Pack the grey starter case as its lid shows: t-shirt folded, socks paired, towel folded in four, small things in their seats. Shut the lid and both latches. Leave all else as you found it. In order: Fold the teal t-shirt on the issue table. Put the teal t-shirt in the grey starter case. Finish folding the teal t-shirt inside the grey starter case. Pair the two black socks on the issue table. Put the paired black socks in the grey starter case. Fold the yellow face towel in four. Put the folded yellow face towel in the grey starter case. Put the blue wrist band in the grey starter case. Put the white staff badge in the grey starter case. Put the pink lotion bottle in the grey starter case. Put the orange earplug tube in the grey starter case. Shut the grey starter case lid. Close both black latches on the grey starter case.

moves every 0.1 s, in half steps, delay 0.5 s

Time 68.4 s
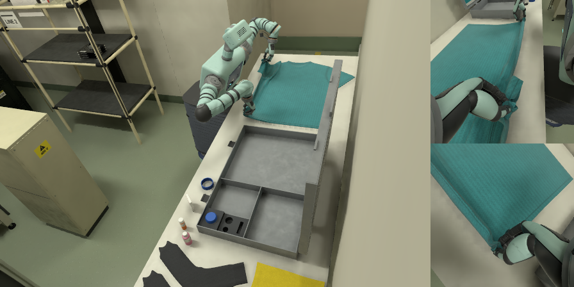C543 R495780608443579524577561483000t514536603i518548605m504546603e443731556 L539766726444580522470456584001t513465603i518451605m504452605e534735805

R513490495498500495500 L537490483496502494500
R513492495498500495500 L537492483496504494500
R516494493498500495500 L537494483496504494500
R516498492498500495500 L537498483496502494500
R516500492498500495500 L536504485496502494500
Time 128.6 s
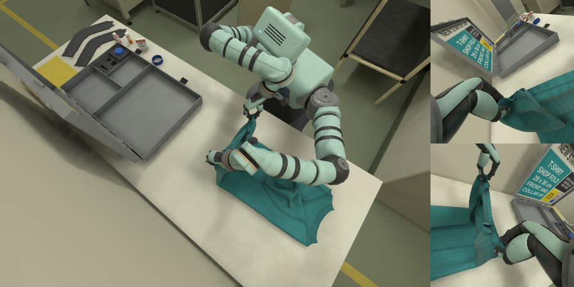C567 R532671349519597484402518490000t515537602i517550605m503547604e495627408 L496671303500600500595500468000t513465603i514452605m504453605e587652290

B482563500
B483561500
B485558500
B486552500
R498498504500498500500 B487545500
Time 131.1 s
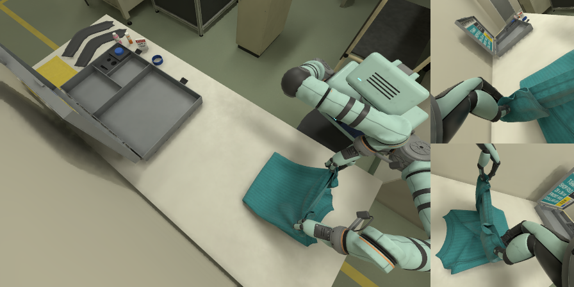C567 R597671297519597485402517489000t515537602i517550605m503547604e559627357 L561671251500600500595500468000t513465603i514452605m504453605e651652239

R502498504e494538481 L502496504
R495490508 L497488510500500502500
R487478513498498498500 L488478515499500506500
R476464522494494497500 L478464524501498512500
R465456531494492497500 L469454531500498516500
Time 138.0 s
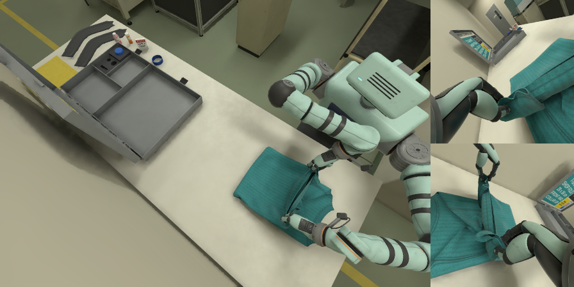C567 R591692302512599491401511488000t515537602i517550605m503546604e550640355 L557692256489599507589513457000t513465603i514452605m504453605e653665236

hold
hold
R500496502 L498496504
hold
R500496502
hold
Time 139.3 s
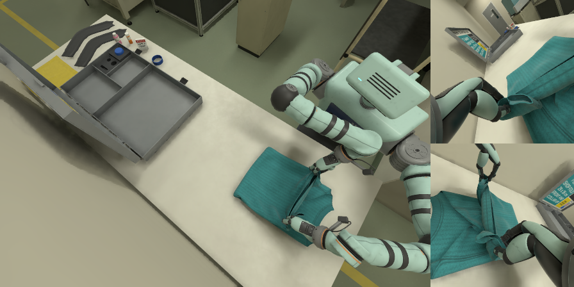C567 R593694301512599491401511489000t515537602i517550605m503546604e553641352 L559694255492599507589511455000t513465603i514452605m504453605e654666236

R476496498 L476494498 B488506500
R474496497 L474496497 B487506500
R474498497 L474498497 B487506500
R476498498 L476496498e471498509 B488505500
R478496498 L480496498 B490504500
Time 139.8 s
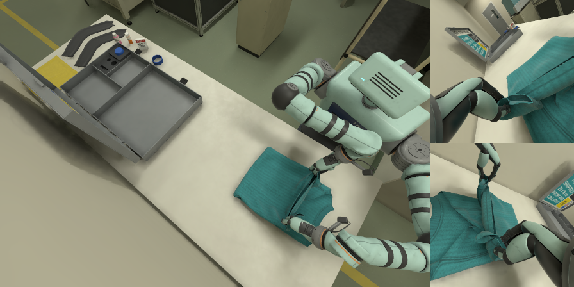C567 R592694300512599491401511489000t515537602i517550605m503546604e554641354 L558694255492599507589510455000t513465603i514452605m504453605e654666237

R482496498 L482496500 B492504500
R488498499 L488498499 B494503499
R494498499 L494498499 B496502499
R496496504
R495496508 L495496506 B500502500
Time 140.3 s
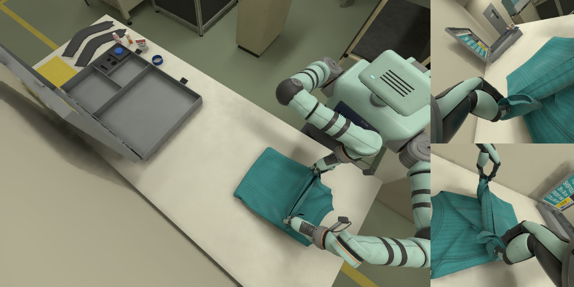C567 R593694301512599491401511488000t515537602i517549605m503546604e558642359 L559694255492599507589510455000t513465603i514452605m504453605e654667240

R493498509 L493496509 B499504500
R491498509 L491496511 B498506500
R489496513 L491496513 B498509500
R486496517 L486496517 B497511500
R482498516e480510516 L482498516 B497512500
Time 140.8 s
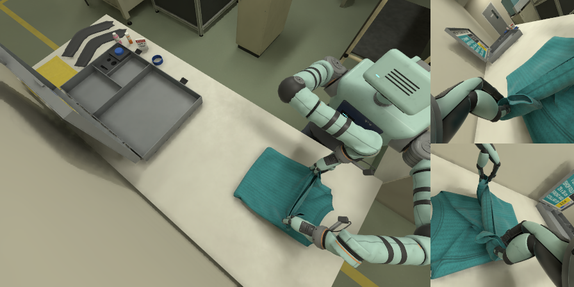C567 R593694301512599491401511489000t515537602i517549605m503546604e560642361 L559694255492599507589511455000t513465603i514452605m504453605e654667242

R480496518e480510518 L480496518 B497513500
R478496520e480506522 L478496522 B496514500
R478496522 L478496522 B496514500
R480496522 L480494522 B496514500
R478498520 L478496522 B496515500
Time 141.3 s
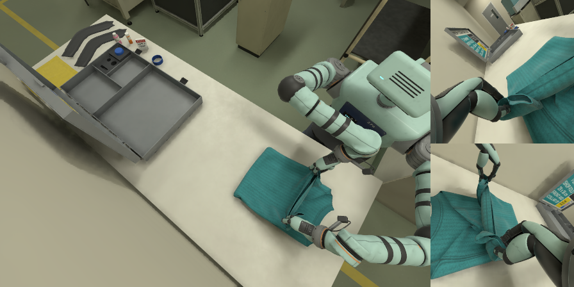C567 R593694301512599490401511489000t515537602i517549605m503546604e561642362 L558694255492599507589510455000t513465603i514452605m504453605e654667241

R478498520 L480498520 B496514500
R480498516 L482498516 B497512500
R484498517 L484496517 B497511500
R485496515 L485496515 B497510500
R489496513 L491496511 B498507500
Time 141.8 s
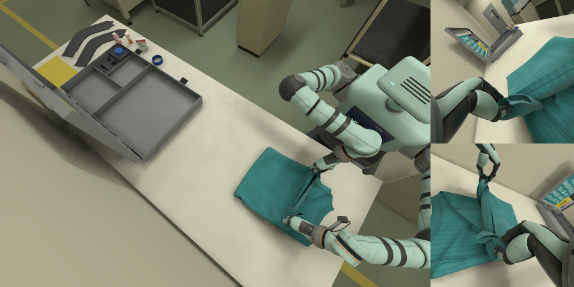C567 R593694301512599490401511489000t515537602i517549605m503546604e562643363 L558694255492599507589510455000t513465603i514452605m504453605e653666239

R493496509 L495496510 B499505500
L495498508
hold
R500498504
hold
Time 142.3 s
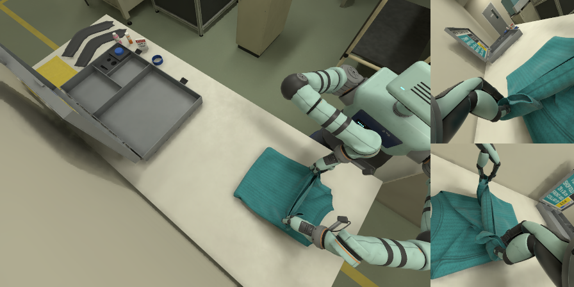C567 R593694301512599490401511489000t515537602i517549605m503546604e564643365 L558694255492599507589510455000t513465603i514452605m504453605e654666238

hold
hold
hold
hold
hold
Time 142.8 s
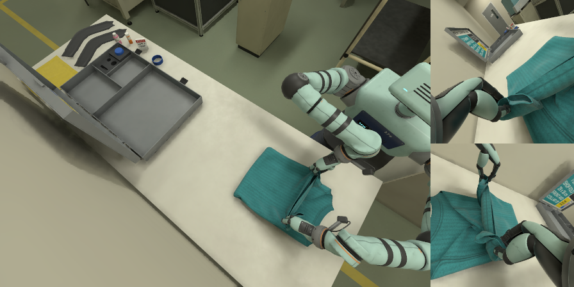C567 R592694301512599490401511489000t515537602i517549605m503546604e564643366 L558694255492599506589510455000t513465603i514452605m504453605e654666237

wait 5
Re494514497
Re492526495
R504500500 L504500500
R511504495502500504500 L510502497
R517514490503502508500 L519514492498502500500
R522518480505504511500 L524518484498504500500
R524524478507504511500 L526524480500504500500
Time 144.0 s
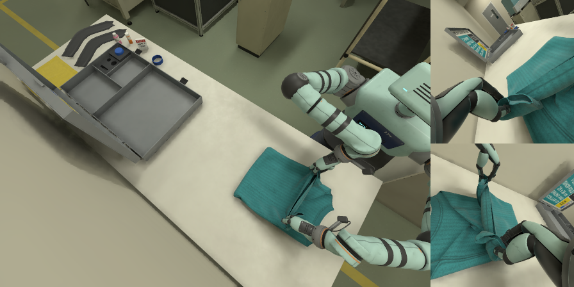C567 R592694301512599490401511489000t515537602i517549605m503546604e564644365 L558694255492599506589510455000t513465603i514452605m504453605e654667237

R526524478505504511500 L528524481500504502500
R526524478505504513500 L528524483498504502500
R526524480505504513500 L528522483498504500500
R526524480505504511500 L528524483498506500500
R526524480503504510500 L528526485500506500500
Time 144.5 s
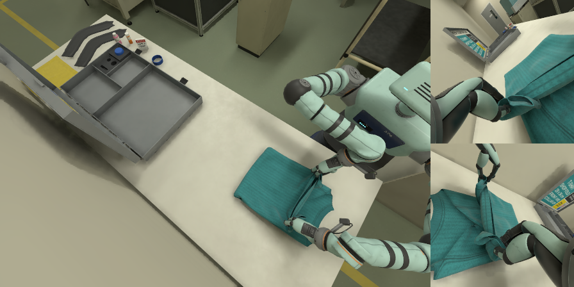C567 R595697298507600493401506490000t515537602i517549605m503546604e567645359 L561697253492599506588510454000t513465603i514452605m504453605e657668235

R524524480501504512500 L528524483502504500500
R524526482501504512500e536520459 L528524483502504502500
R524526482501504512500e534522463 L528524481503504506500
R524526482499506512500 L528524481505506509500
R521522486497506512500 L526522484505504509500
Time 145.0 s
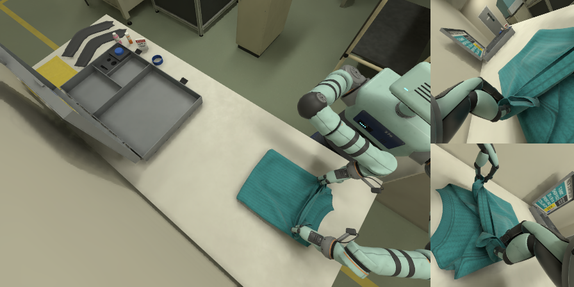C567 R602705292496600499400496495000t515537602i517549605m503546604e577645345 L569705247491599505586511450000t513465603i514452605m504453605e664673231

R515516489497504510500 L519518490503502506500
R511508495497502506500 L513510495504502504500
L506502499502502502500
R502498502
hold
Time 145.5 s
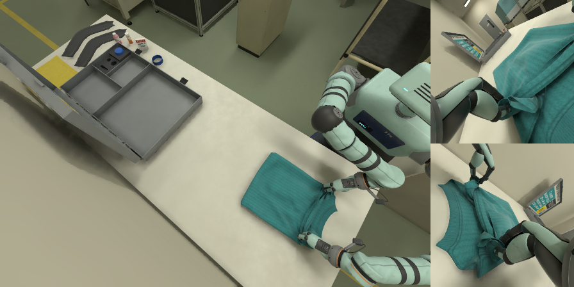C567 R608713286484599501401484499000t515537602i517549605m503546604e588648334 L576713241487599509583516446000t513465603i514452605m504453605e673680228

hold
hold
hold
hold
hold
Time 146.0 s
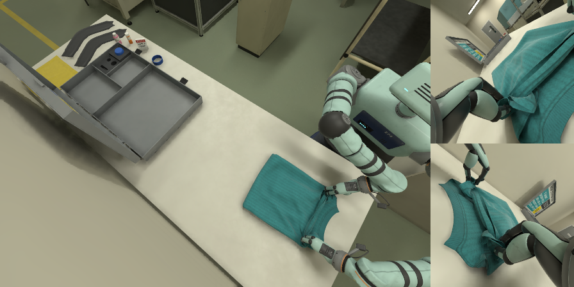C567 R610716284479598500402479501000t515537602i517549605m503546604e593650330 L579716239483598512581521446000t513465603i514452605m504453605e676683227

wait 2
Re492516499
Re488524499
R500496502500498500500 L502496502
R502492500500496500500e494512499 L506492501
R506488501500492502500e494508501 L510488499
R508488499500490502500 L515486495
R510488497500490500500 L517486494
R512492497500490500500 L519490492
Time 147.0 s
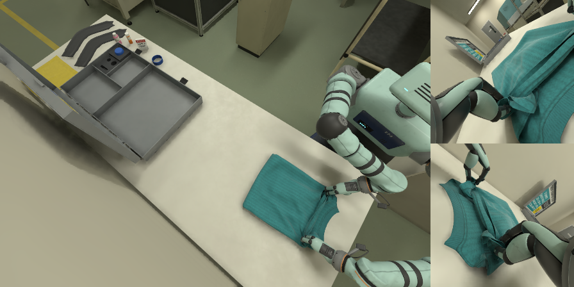C567 R610716284480598500402480501000t515537602i517549605m503546604e592652330 L579716239483598512581521446000t513465603i514452605m504453605e676683227

R513498495 L517498492
R511504493498498500500 L515504493
R509508495 L511508495
R506508499 L506508497
R504504500e496516498 L504502500
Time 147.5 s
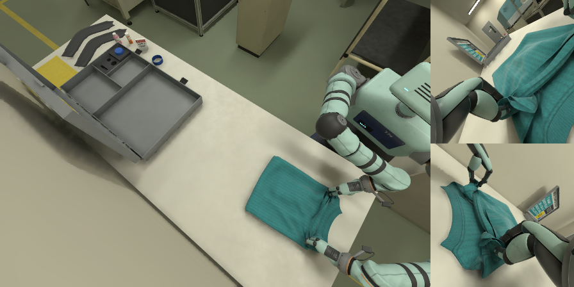C567 R612714283479598499402479493000t515537602i517549605m503546604e591652330 L582714237483598512581521446000t513465603i514452605m504453605e679682226

Re496514498
Le496500502
hold
hold
hold
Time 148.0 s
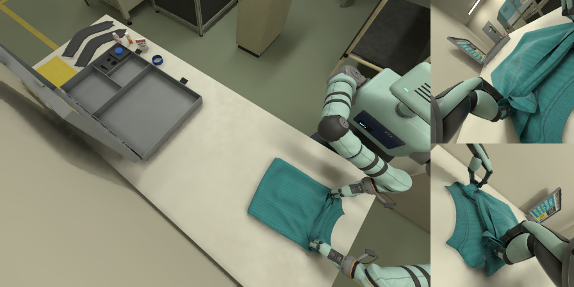C567 R614716281479598498403479492000t515537602i517549605m503546604e593654329 L585716235483598512581521446000t513465603i514452605m504453605e682683225

L500498502
hold
hold
hold
R500500502500500496500 L502498504498500498500
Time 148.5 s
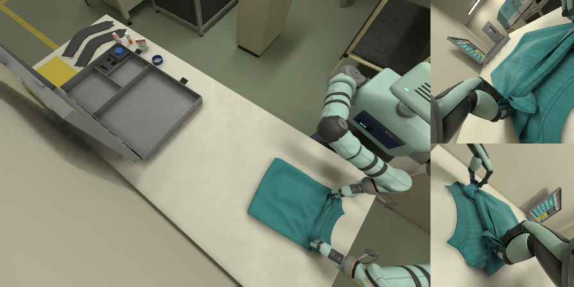C567 R614716281479598498403479492000t515537602i517549605m503546604e593655329 L585716235483598512581521446000t513465603i514452605m504453605e682682225

R500502502501500492500 L500502504495500493500
R500504502501500488500 L498506504493500491500
R498508504501500486500e481512508 L500508504493500489500
R498508504501500486500e481510508 L500506504491500487500
R498506502501500486500t500515493i499485494m501495498e481514508 L500506504491500487500t502483493i503514495m500506498
R500504502501500490500t500513494i499486494m501496498 L502504502495500491500t502487495i503511496m500505498
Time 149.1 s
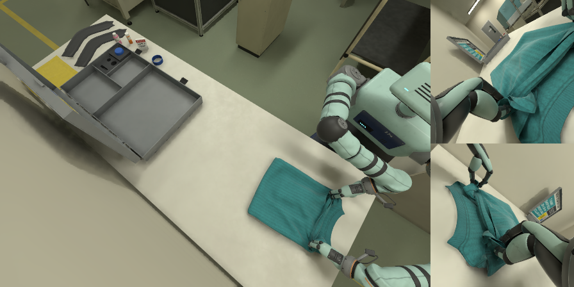C567 R614716281480598498402480491000t515537602i517549605m503546604e592655329 L585716235484598511581520445000t513465603i514452605m504453605e682682225

R502502502501500494500t500512495i500487495e494504503 L504500500496500496500t501489496i502510496m500504498
R504500502t499508497i501490496m500498499e498498502 L504500500t500493497i500507497m500502498
R504498502t498498501i501497499m500502501e502494500 L504498500t499500500i500501499m500499500
R504498502500500498500t497492502i500502500m500505501e502494500 L506498501498500498500t498508501i501496500m500494500
R504498502t497491502m500505501e500498500 L506498499t498507501m500496500
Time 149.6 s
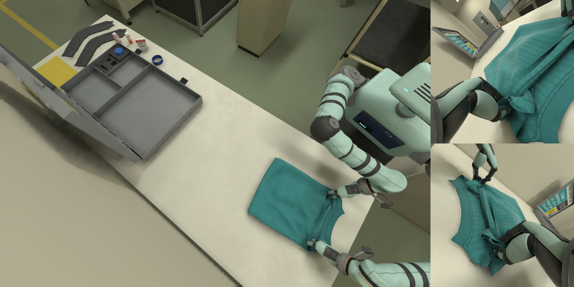C567 R614719281492600500401492491000t515537602i517549605m503546604e588658331 L585719235494600504583507444000t513465603i515452605m504454605e678680226

R504498504t498490501i500505500m500506501e500498500 L504498498t498510501i501493501m499492501
R504498502t499494500i500503500m500505501e502496500 L504496500t499504500i500495500m499495501
R504498502t500496500i500504500m500507501e502496500 L506496501t500506500i500492500m499491501
R504498504498500498500m500507501e500494502 L506498501498500498500t500502500i500495500m500495500
R504498504t500497500i500503500m500508501 L504498500t500505500i500491500m500492500
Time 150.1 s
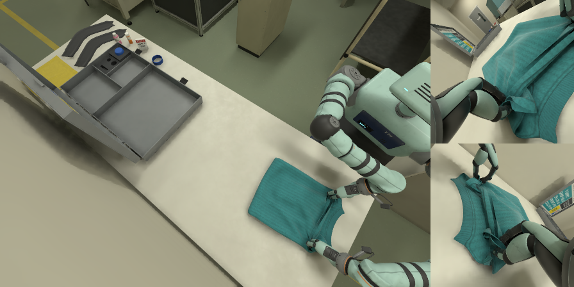C567 R615719281496600500400496491002t514534603i518549605m504548604e588656331 L586719235496600502583504444005t514468604i517451605m504451605e678679226

R504498502500500498500t500497500i500503500m500507501 L504496500t500503500i500494500
R504498502t500496500i500503500m500507500e504496498 L504498498t500506500i500492499m500492499
R504498502i500503500m500506500e504492500 L504498498
R504498502t500496500i500503500m500506500 L504496500500500498500t500506500i500493500m501493500
R504498502500500498500t500496500i500503500m500505500 L504496500498500498500
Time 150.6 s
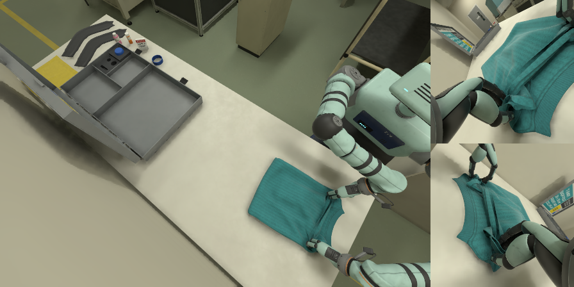C567 R616719281496600500400496491018t513525604i518554605m504555605e589654331 L587719234497600502583503444023t512478604i518442605m503442605e679679226

R504498502t500496500i500503500m500505501 L504498500t501505500i500497500m501495500
Rt500496500i500504500m500505501 L504498500t501505500i500499500m500495500
R504498502 L506496501t500505500i500499500m500495500
R504498504500500498500t500496500i500503500m500504500 L506496501t500504500i500498500
R504498504i500503500 L504498500498500498500t500504500i500497500m500496500
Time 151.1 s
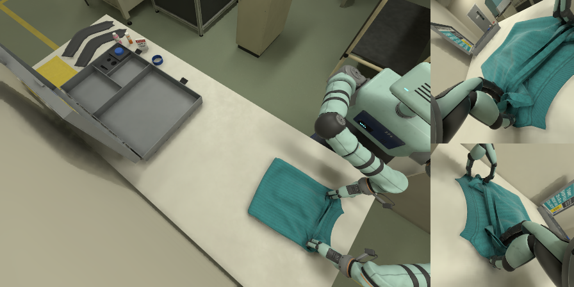C567 R617719281497600500400497491028t512520604i518559605m504563605e590652331 L588719233498600502583502444040t512484604i518432605m503432604e679679226

R504498502 L504498500i500497501
Re490524499 Lm499499501
Rm500500501e480546500
Re480554500 Li499501500m499501501
Rt500498500i500502500m500501501e484548500 Lt500503500i499498500m500499500
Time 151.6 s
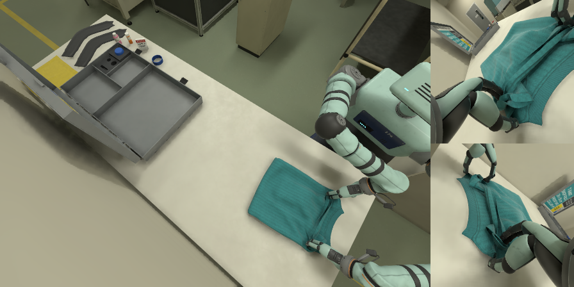C567 R618719281498600500400498491039t512515604i518564605m504568605e591653331 L589719232498600501583502444052t513491604i518428605m504425605e680679226

R502500504498500498500m499501500 L504496500m500499500
R504500502498500500500 L504498498i500498500
R504502502499500506500 L504500500502500502500
R504504502499500512500m500499500e517488492 L504502502505500507500m500501500
R504506502499500514500 L502504500507500511500i501500499
